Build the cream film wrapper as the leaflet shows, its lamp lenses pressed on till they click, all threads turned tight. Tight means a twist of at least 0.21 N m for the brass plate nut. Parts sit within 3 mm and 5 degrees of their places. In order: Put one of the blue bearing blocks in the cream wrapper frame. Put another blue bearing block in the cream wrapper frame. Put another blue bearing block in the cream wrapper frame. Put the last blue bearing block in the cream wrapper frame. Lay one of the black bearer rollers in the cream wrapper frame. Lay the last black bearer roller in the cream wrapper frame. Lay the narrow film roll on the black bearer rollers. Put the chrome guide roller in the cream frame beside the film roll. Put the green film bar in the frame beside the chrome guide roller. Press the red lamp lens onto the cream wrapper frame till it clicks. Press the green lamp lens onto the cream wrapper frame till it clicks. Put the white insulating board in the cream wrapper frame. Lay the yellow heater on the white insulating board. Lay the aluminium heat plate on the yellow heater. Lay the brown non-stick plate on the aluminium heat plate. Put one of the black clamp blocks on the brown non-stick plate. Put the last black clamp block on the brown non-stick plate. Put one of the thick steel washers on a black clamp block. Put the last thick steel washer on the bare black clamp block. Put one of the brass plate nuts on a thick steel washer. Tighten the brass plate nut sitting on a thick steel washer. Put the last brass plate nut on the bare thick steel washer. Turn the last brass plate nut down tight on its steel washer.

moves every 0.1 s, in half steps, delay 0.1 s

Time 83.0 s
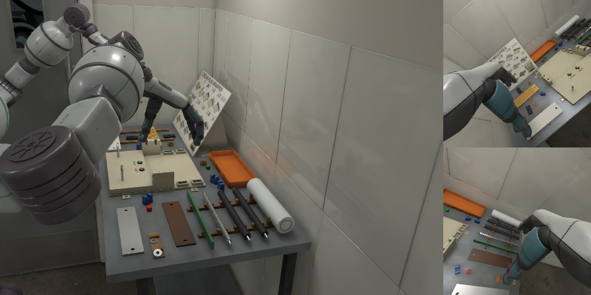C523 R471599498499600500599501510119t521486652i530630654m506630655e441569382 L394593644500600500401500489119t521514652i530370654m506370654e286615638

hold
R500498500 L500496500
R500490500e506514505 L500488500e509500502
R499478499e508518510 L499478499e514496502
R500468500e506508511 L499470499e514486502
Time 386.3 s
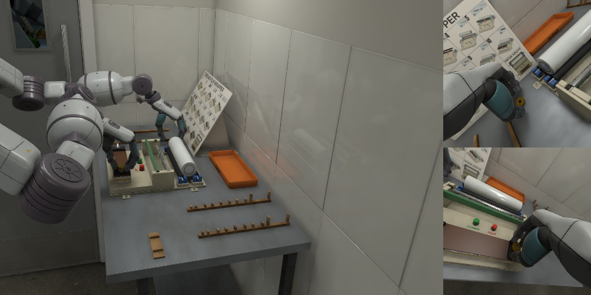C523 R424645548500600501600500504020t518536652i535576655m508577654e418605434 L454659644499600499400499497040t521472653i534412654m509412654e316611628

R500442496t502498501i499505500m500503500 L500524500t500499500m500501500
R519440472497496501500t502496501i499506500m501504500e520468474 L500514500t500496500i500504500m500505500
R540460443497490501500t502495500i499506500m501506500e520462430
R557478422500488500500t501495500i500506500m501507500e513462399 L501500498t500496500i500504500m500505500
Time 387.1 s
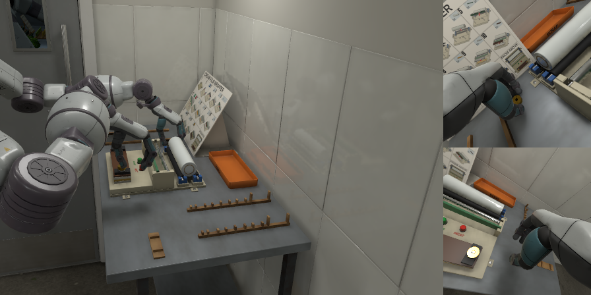C523 R440633525499600499599501516040t521528653i534588655m509588654e421593410 L454664644499600499400499497026t522466653i534419654m509421655e316613627

R563498412502488501500e478462395 Lt500497500i500504500m500505500
R560500417500488500500e476464407 Lt500501500i500504500m500500499
R554500427500488500500e475466420 Li500504500m500499499
R541500445500492500500 Li500504500
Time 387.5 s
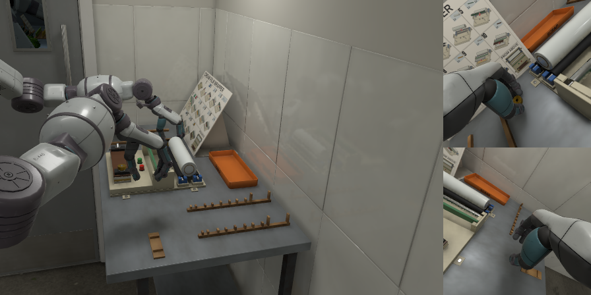C523 R454633507499600499597501526040t521528653i534588655m509588654e417585387 L454664644499600499400499497022t522466653i534424654m509423655e316613627

R526498464500496500500 Li500504500
R512502484 Li499505500
R505500496 Lt500495500i499501500m500501500
Lt501488497i499503498m500505498
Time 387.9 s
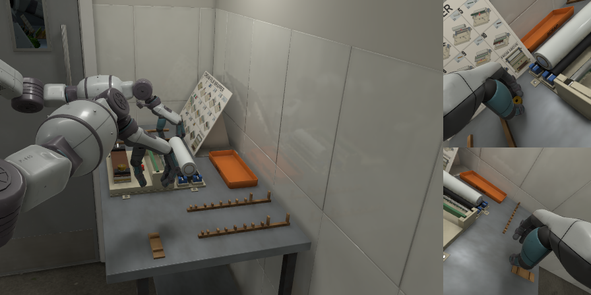C523 R459633500499600499596501529040t521528653i534588655m509588654e414581379 L454664644499600499400499497021t522466653i534428655m509422654e316613627

Lt501486497i499504498
L500498500t501486496i499506497m499506497
L500474500t501484496i499508497m499508497
L500444500t501483495
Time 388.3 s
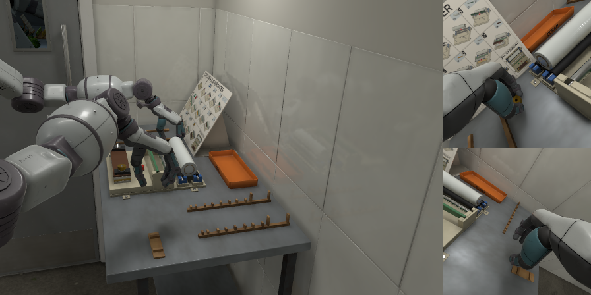C523 R459633500499600499596501529040t521528653i534588655m509588654e414581379 L453663644499600499400499497017t522463653i533428654m509423654e316613627

L498420496t501482495i498508498m500509497
L492412490
L475424471500500500500t501481494i498509497m499510496
L457446447t502479493i498511496m499511495
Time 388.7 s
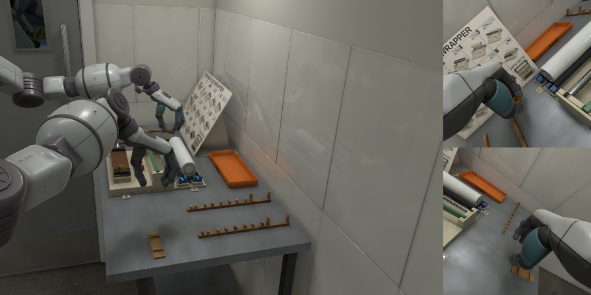C523 R459633500499600499596501529040t521528653i534588655m509588654e414581379 L452646643500600500400500496016t522462653i533428654m509423654e316608631

L442470433t502476492i498512495m499513495
L437482429
L437494426
L438498424
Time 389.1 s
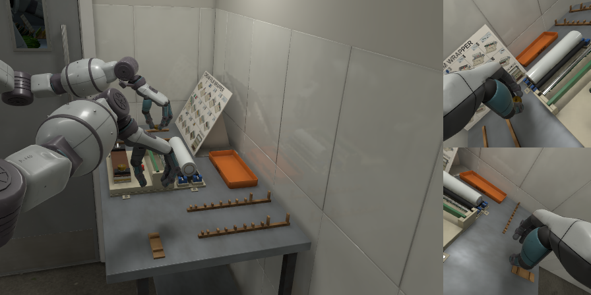C523 R459633500499600499596501529040t521528653i534588655m509588654e414581379 L440639628500600500400500496015t522462653i533429654m509423654e304608633

L438496424
L436496423
L436496423
L435496425
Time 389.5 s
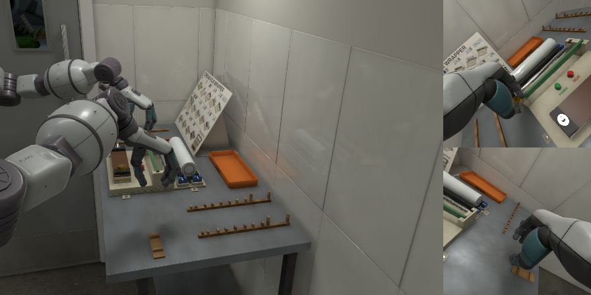C523 R459633500499600499596501529040t521528653i534588655m509588654e414581379 L426638612500600500400500496015t522462653i533429654m509424654e292610633

L437498429
L443500432
L458508450
L474516469
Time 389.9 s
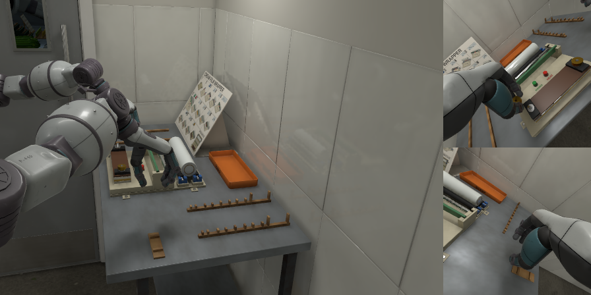C523 R459633500499600499596501529040t521528653i534588655m509588654e414581379 L413637597501600500400501496015t522462653i533429654m509424654e282610632

L489516487i498510496
hold
hold
hold
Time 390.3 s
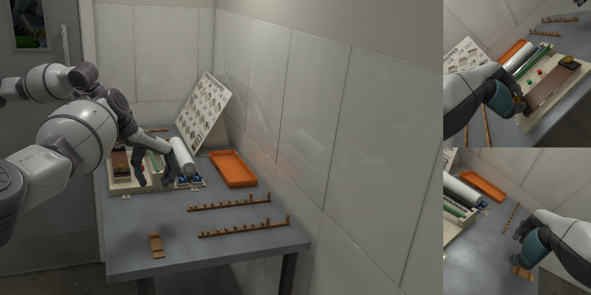C523 R459633500499600499596501529040t521528653i534588655m509588654e414581379 L411640594500600499400500496015t522462653i533429654m509424654e279612631

L498500499
L497500498
L495502497
L495502497
L496502495
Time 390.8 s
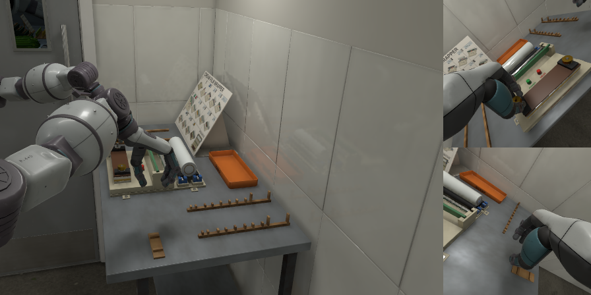C523 R459633500499600499596501529040t521528653i534588655m509588654e414581379 L410640594500600499400500496015t522462653i533429654m509424654e279611631

L498504496
L498508499
L500508500
L500508500
